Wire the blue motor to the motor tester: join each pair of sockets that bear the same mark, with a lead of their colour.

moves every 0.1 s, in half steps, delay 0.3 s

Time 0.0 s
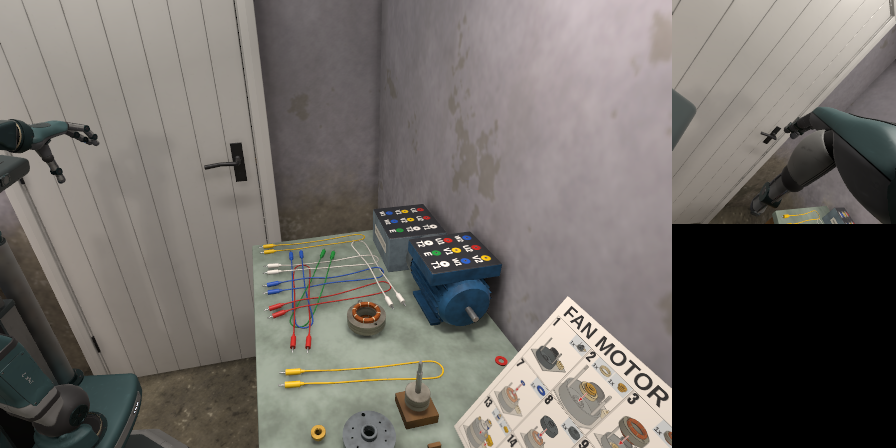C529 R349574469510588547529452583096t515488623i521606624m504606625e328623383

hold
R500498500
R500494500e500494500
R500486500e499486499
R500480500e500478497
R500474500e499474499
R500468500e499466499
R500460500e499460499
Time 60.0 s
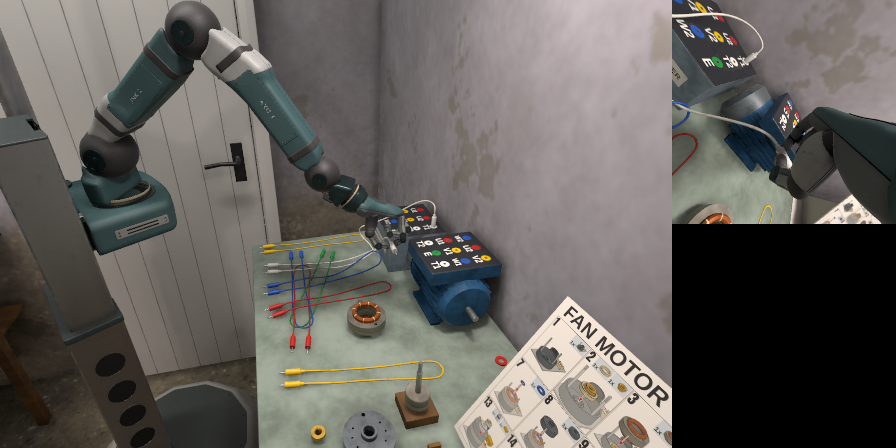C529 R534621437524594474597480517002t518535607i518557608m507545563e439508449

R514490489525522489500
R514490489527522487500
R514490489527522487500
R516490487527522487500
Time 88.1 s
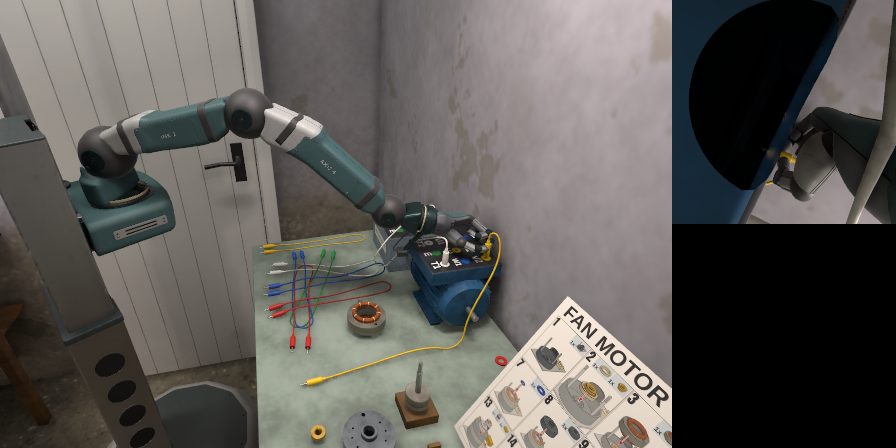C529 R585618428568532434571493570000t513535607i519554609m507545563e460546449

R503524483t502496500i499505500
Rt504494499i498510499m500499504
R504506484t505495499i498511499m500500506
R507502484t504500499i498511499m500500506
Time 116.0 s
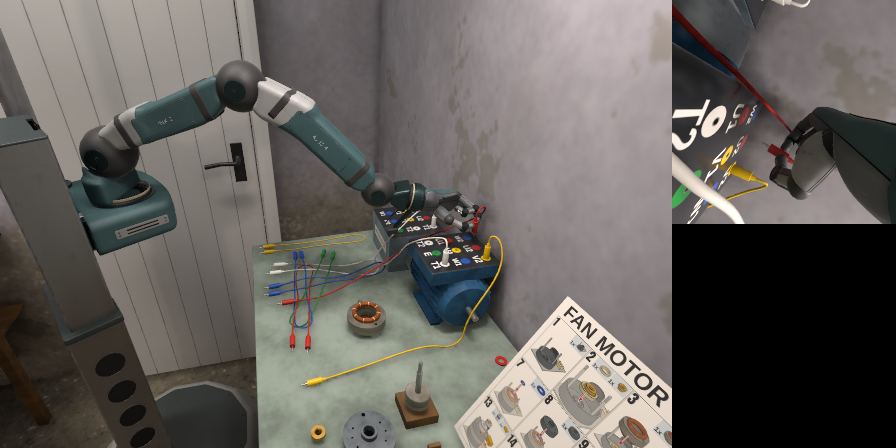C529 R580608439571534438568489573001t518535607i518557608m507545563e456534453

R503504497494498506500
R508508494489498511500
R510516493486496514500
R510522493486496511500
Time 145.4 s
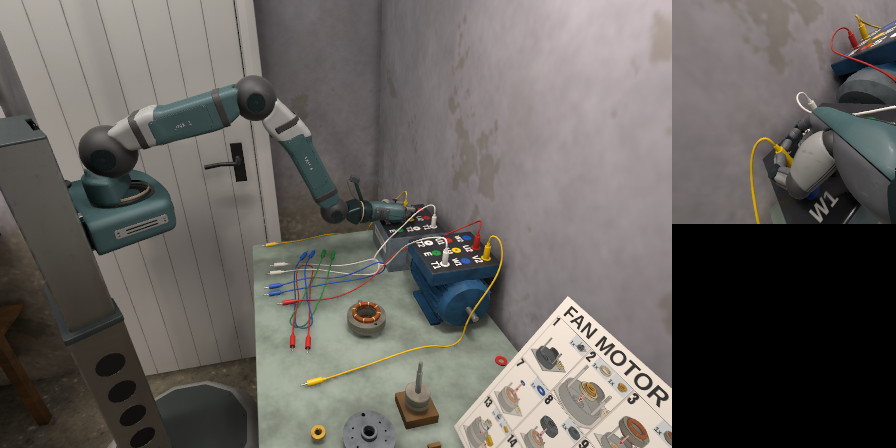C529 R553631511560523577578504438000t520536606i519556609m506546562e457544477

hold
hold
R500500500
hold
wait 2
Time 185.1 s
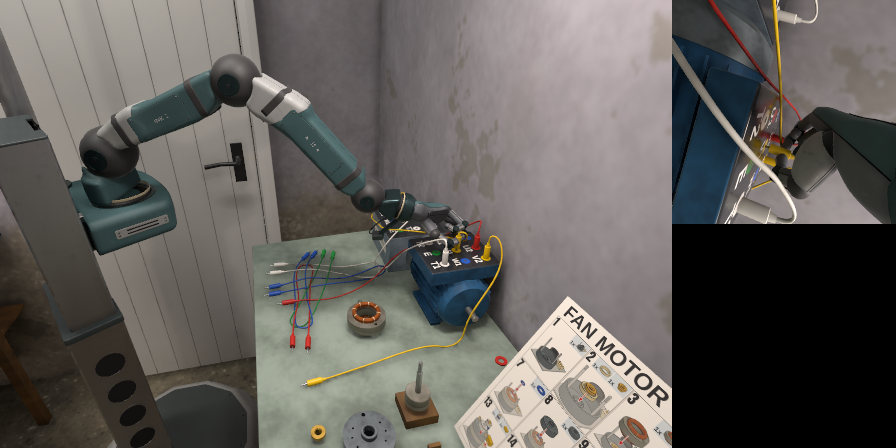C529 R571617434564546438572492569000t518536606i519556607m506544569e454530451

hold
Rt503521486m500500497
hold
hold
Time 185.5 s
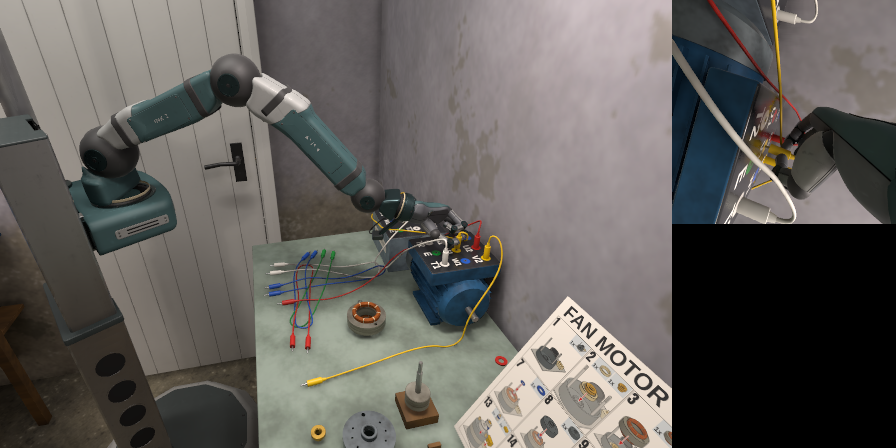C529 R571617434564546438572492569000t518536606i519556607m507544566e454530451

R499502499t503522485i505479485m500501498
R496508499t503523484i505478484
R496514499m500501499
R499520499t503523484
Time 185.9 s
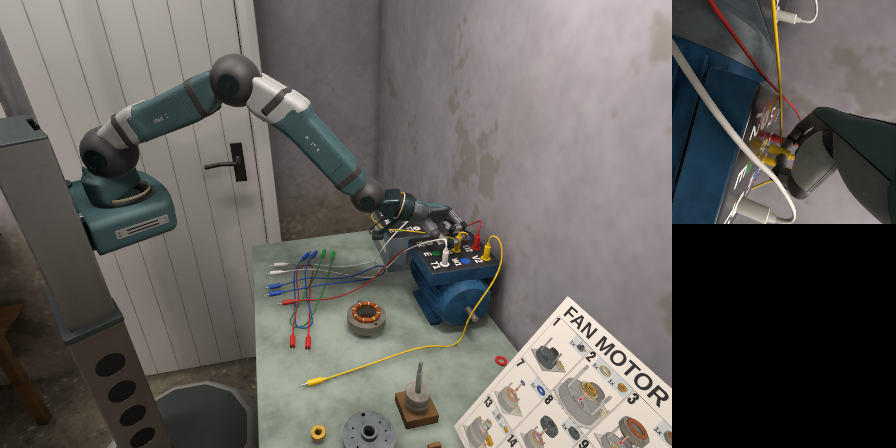C529 R571617434564546438572492569000t518536606i519556607m507544564e454530451

R499522499
R499522499499500501500
R499522499
hold
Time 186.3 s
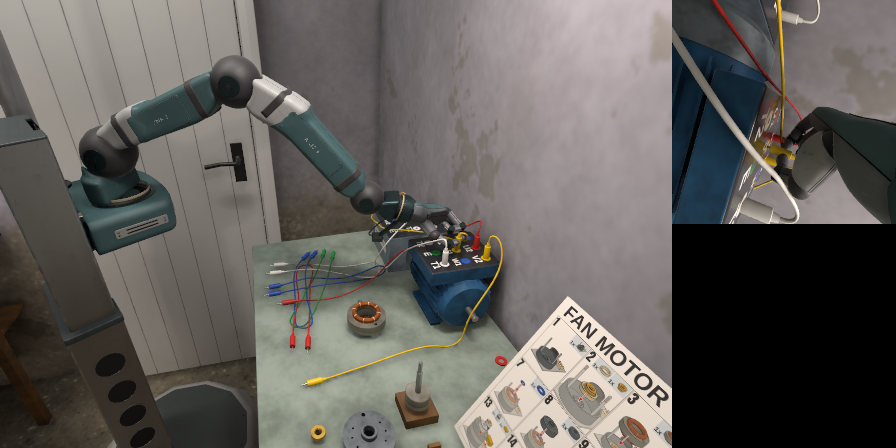C529 R571618434564546438572491568000t516537606i519556607m507545563e455531451

hold
R497522497
R497524497
R497526497
R497526497
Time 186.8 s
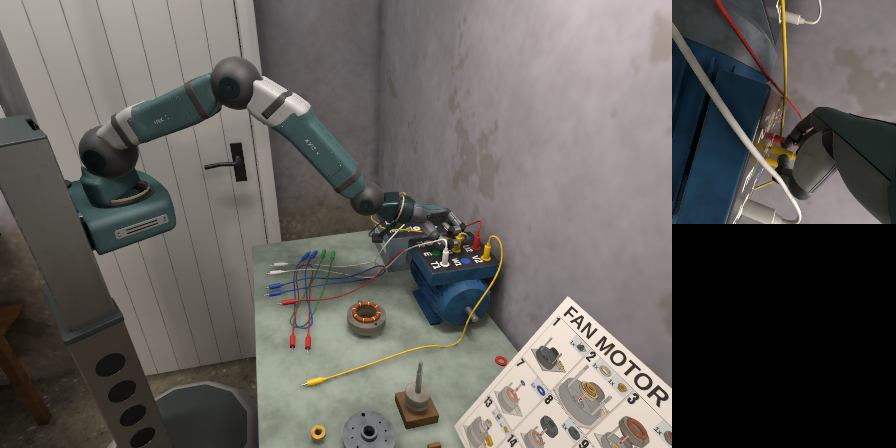C529 R571618434564545438572491569000t515537605i519556607m507545563e455532451

hold
hold
R497528497
R497530497
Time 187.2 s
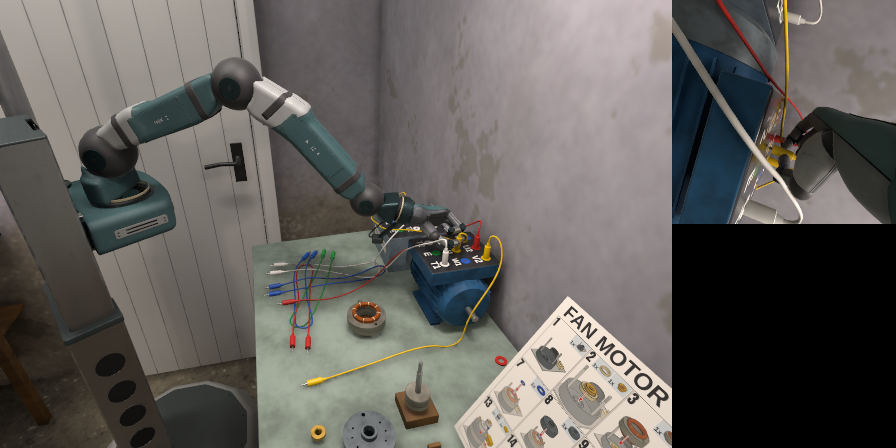C529 R571618434564545438572491568000t514537605i519557607m507545563e455532451

R497532497
R497532497
hold
hold
R497534497
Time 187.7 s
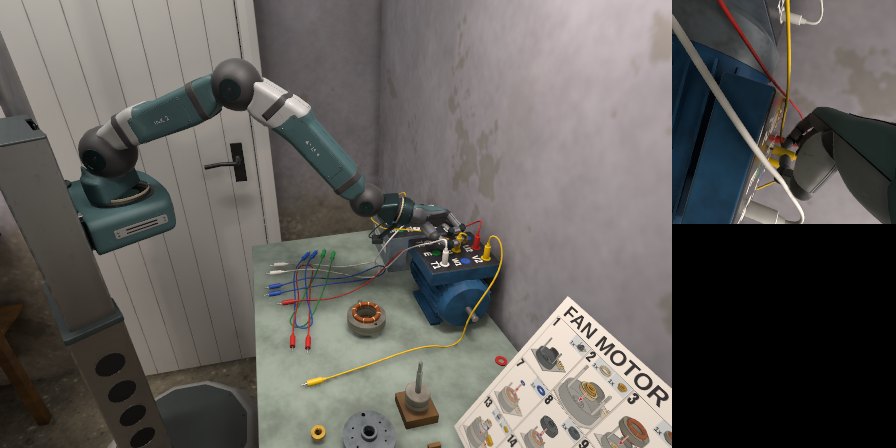C529 R571619434564545438572491568000t513537605i519557607m507545563e455532451

R494538497
R494538497
R496538496i506476483
hold
hold
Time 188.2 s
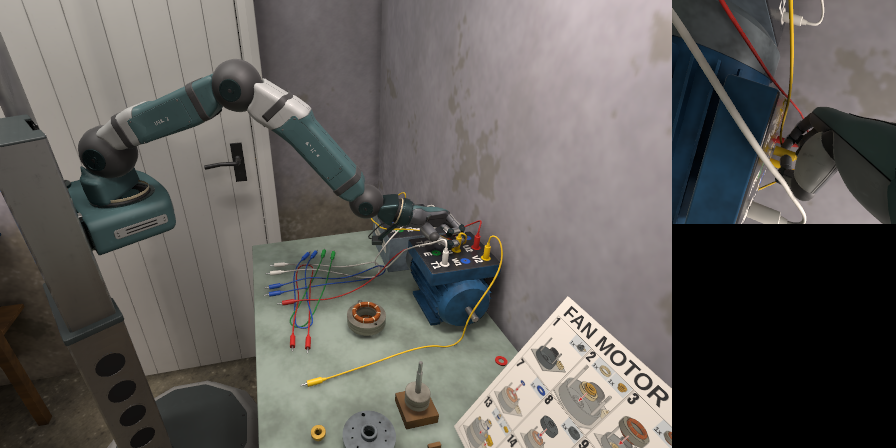C529 R571620434564545438572491569000t512537604i519557608m507545563e456533451

R504504499500500500500
hold
hold
hold
R501502499500500500500
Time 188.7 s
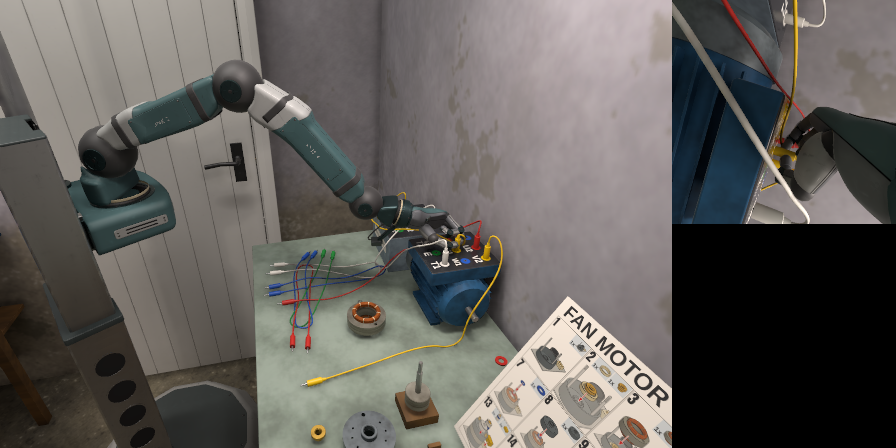C529 R571620434565545439572490568000t513536605i519556607m507545563e455533451

hold
hold
R501502499
hold
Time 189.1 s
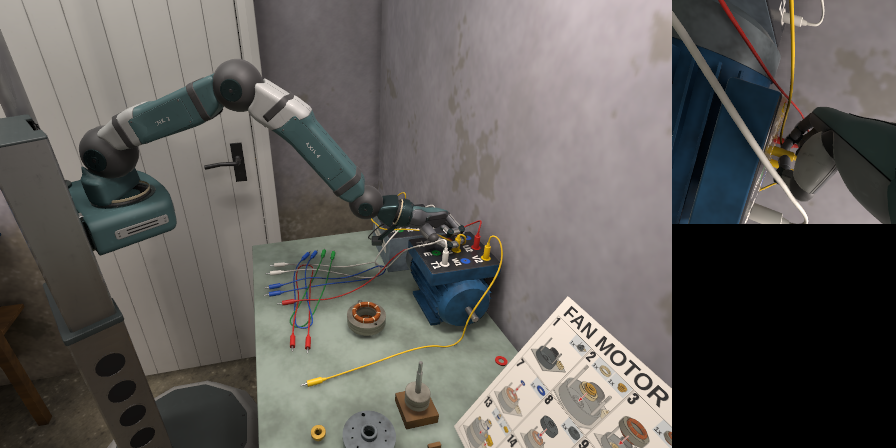C529 R571619435565545439572490568000t514536605i519556607m507545563e455532451

R500500500
hold
Rt507524484
hold
R500508500t507523485i505478484
R499522496499500504500t506514492i503487491m500499504
R497534494497500506500t504502499i500501498m500498508
Rt504494503i499507500m500500507
R499526496t504492504i499507501m500500504
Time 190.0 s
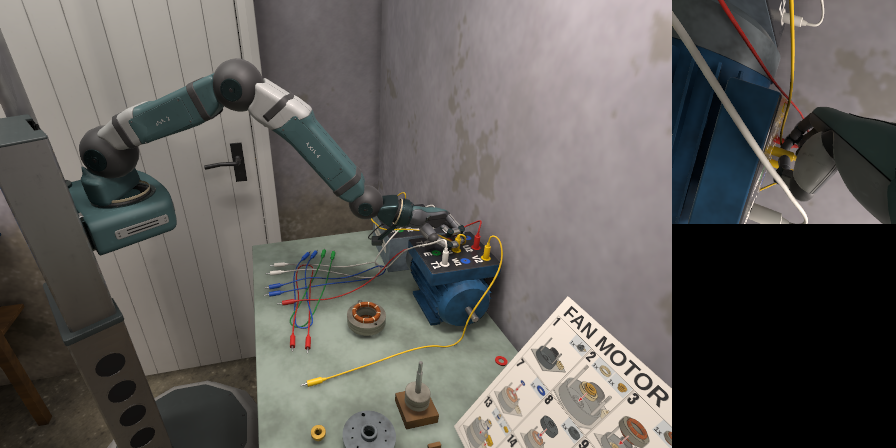C529 R571620435565545439572490568000t513536605i519556608m507545563e456533451

Rt503492503i499507502m500500503
Rt504493501m500500503
Ri499504501m499500504
Rt505495502m499500504
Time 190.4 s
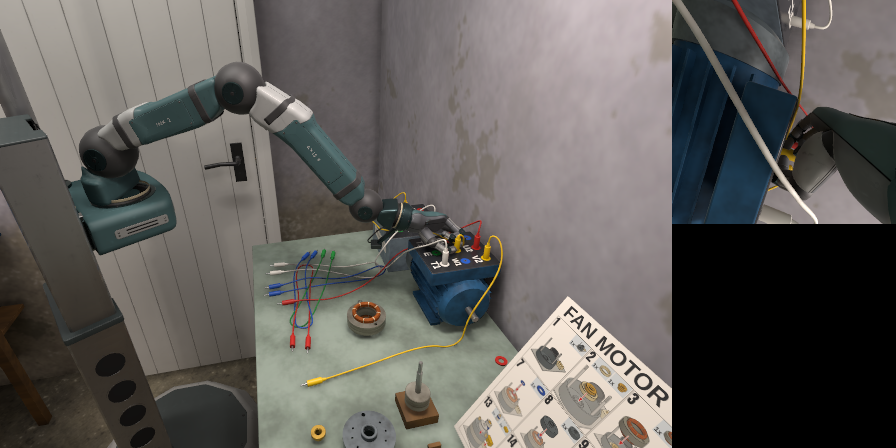C529 R570622434564545438572491569004t515533606i518562607m507544570e456534451

Rt506496502m499501505
R499514499i500501501m500501505
R492510506m500501506
R479500518500498503500t506497501m500501505
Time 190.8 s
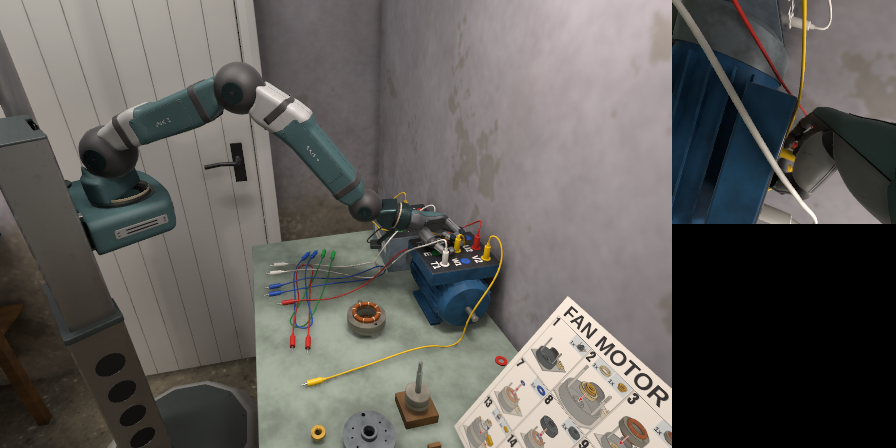C529 R570622434564545438572492569009t515530605i517565608m506543572e456534451

R460484537500496503500t506497501i500499500
R442470550504494504500t505499501m500500499
R431470552514498508500t500501500i500498499m500500498
R425480547524502513500t497503499
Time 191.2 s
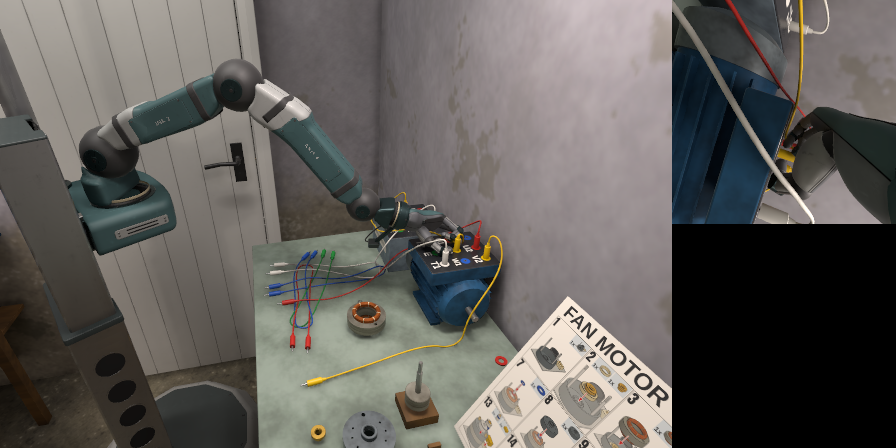C529 R566621438565546439571492570013t520527607i517566609m506544578e454529452

R425496541530506515500t496503499m500500498
R428508538531508520500i500499500
R429518537533510521500
R429526537533512521500
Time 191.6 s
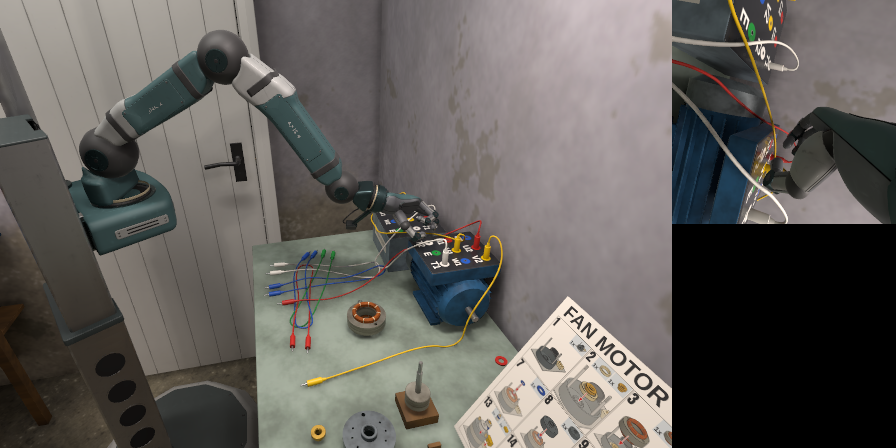C529 R552616448562557446571488569010t519529606i518565608m506543576e446516456

R429534537530512521500
R431540536528514523500
R429542537528514523500
R429542540528516523500
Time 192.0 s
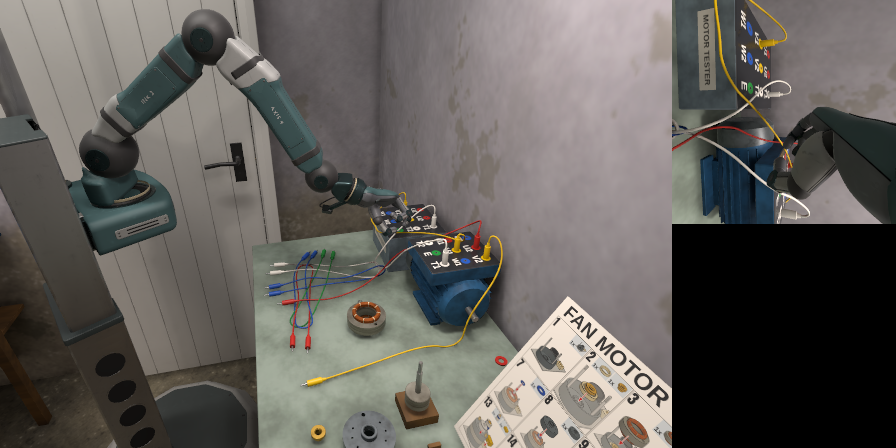C529 R535623457546578458580484558009t518530606i518564608m506543574e441510459

R429542540527516524500
R428544538526516523500
R428546538524518524500
R427546540524518524500
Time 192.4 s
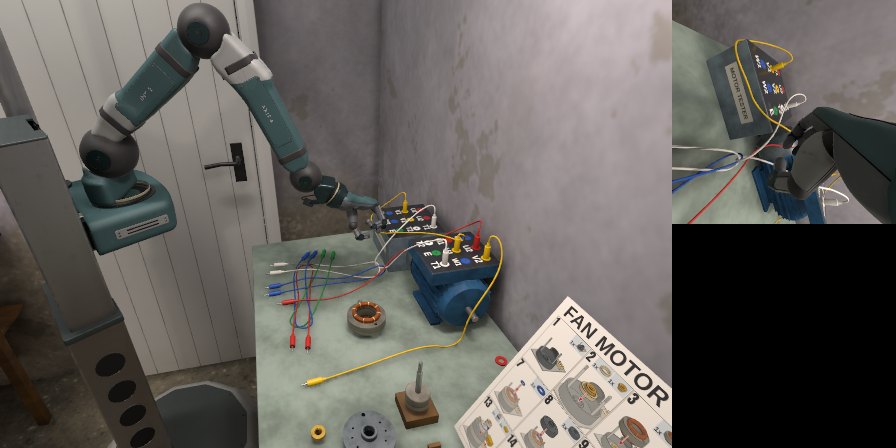C529 R521631465530590470587486547009t518530606i518564608m506543574e440508461

R425546541523520525500
R428548541521520527500
R436550544520520525500
R461550543516518521500
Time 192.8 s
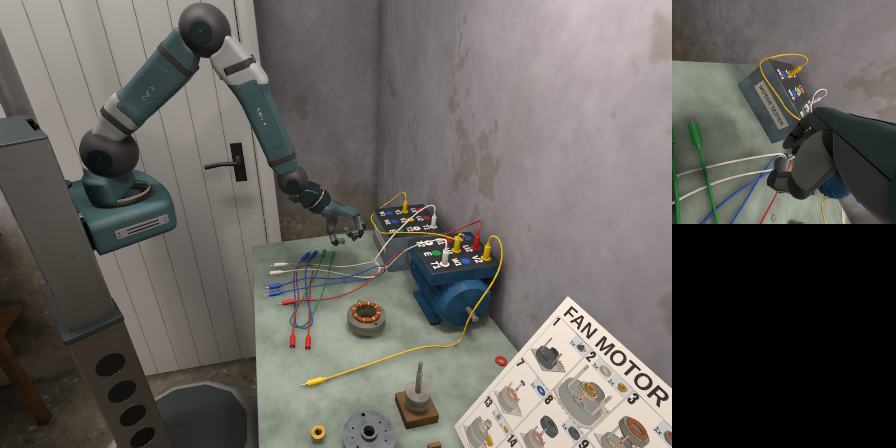C529 R502642475508599486595496531009t518530606i518564608m506543574e440509465

R510544535509510514500
R545534525504504507500
R548522517
R531512508
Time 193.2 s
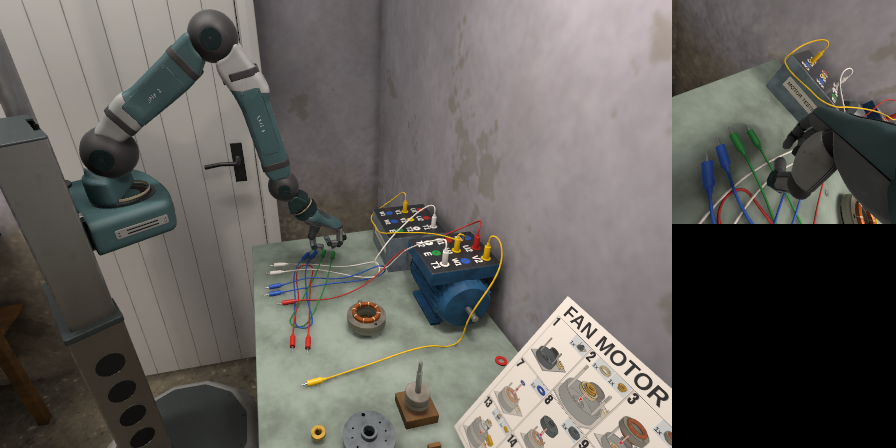C529 R495653483493600497598508520009t518530606i518564608m506543574e444514470

R514504503
hold
hold
hold
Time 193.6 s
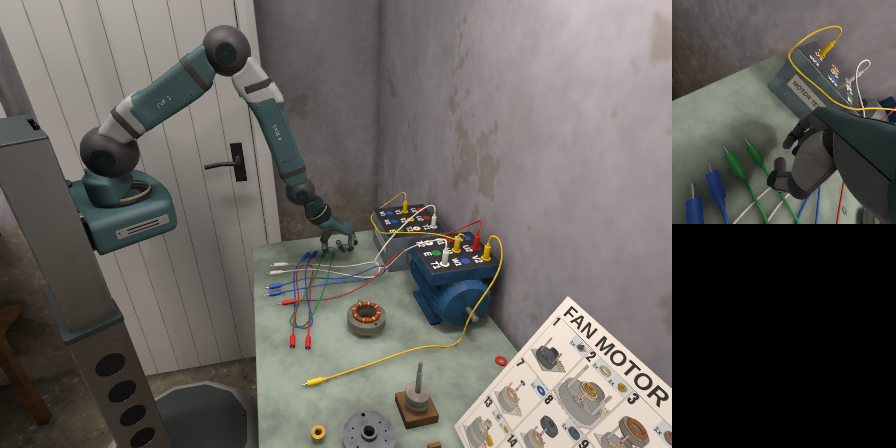C529 R501656485491600498598509519009t518530606i518564608m506543574e447519471

R489506509500498500500
R480514517500496500500
R476526518500494500500
R477534517500494500500
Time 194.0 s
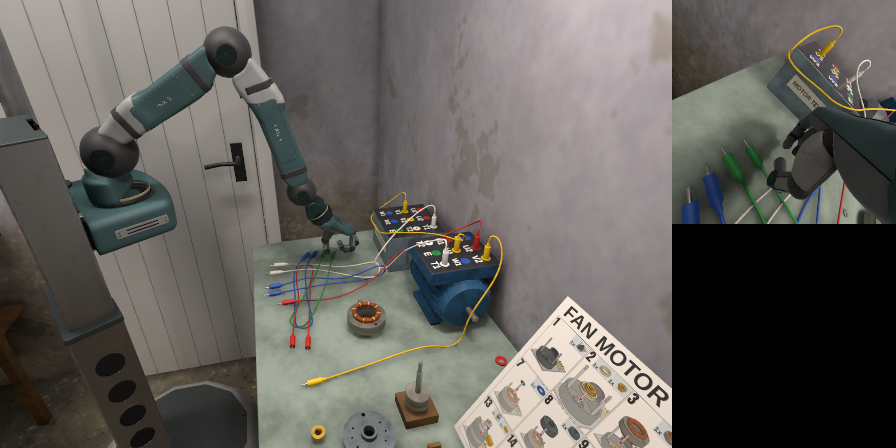C529 R501657486491600498598509520009t518530606i518564608m506543574e447519471

R486530511
R496520504
hold
R500502500
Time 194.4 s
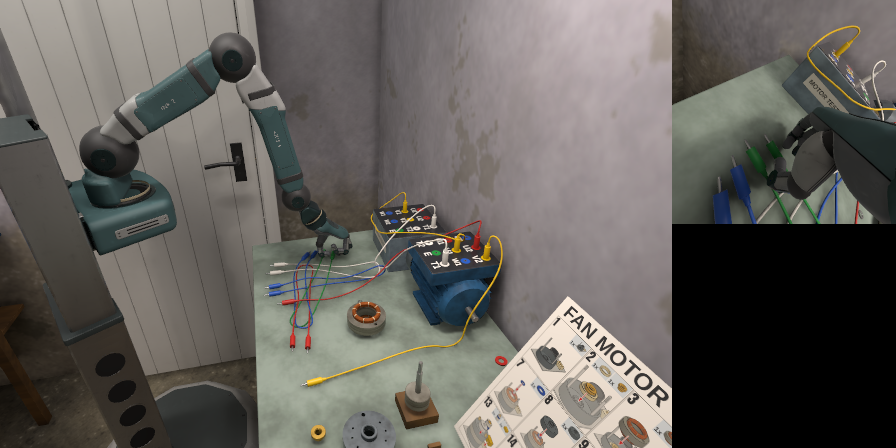C529 R497662489492600498597509523009t518530606i518564608m506543574e449523474

hold
hold
Ri500499500
Rt500502499i500497499m500500498
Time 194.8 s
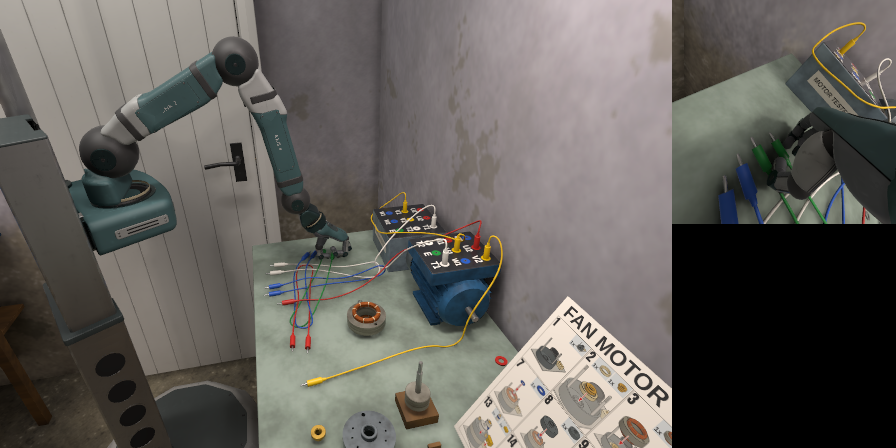C529 R497663489492600498597509523008t517530606i518564608m506543574e450524474

Rt501504498i501495498m500500497
Rt501504498i501495498m500500497
Rt501504499m500500497
Rt500502500i500498500m500500497
R501500499503504500500t500502500m500500497
